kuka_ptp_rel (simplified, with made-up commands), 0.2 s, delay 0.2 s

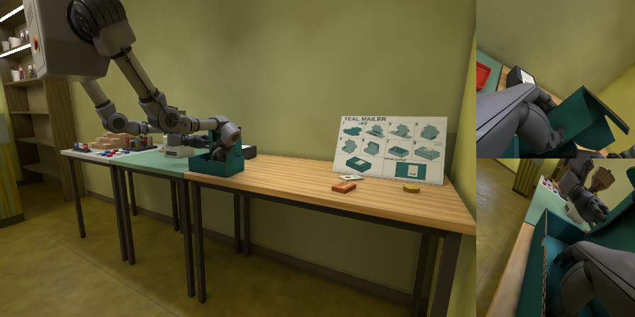R joints 28 -10 58 28 -76 -78, 548 -67 796, 2 2 -100, 21 98 2, 92, tips 15 -7 124, 25 100 125, 5 100 125, -16 100 122, -38 96 106. L joints 20 3 66 90 -49 -5, 606 65 921, 8 -99 -11, -100 -8 -1, 19, tips 15 -33 122, 22 -66 124, 5 -69 124, -13 -69 122, -33 -69 109. Torso joints 692. Base. Camera -196 -993 1110, 67 71 -21, 72 -69 -2

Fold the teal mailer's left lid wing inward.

R: GRIP(94.0)
L: PTP_REL {A1 -3.25, A2 -2.87, A3 4.37, A4 -5.04, A5 7.42, A6 3.55}
L: GRIP(3.7)
L: SET_thumb({thumb_x 0.1, thumb_y -2.3, thumb_z -0.1})
L: SET_index({index_x -0.1, index_y 1.2, index_z -0.2})
L: SET_middle({middle_x 0.0, middle_y 1.6, middle_z 0.8})
L: SET_ring({ring_x 0.2, ring_y 1.3, ring_z 0.0})
